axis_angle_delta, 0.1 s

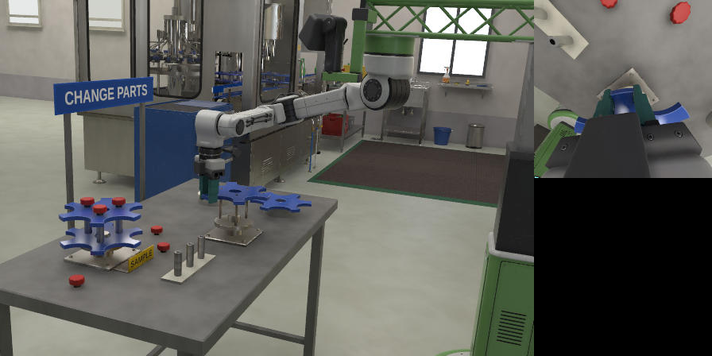R 795 182 143, 0 0 -100, 86 -50 0, 35. Base. Camera 101 1612 604, 33 -91 -24, -94 -35 5

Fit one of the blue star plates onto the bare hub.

position: 0.0 -0.1 -1.2; rotation: -0.88 0.47 -0.03 0.4; gripper: 0.1
base: 0.0 0.0 0.0
